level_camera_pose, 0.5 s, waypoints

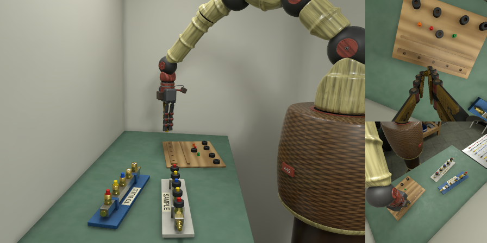R -61 364 1367, 0 100 0, 44 0 -90, 8. Base. Camera 1333, 1 24 97, 100 -3 0
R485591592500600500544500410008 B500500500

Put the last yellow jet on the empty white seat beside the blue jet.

R471590543500600500543500410006
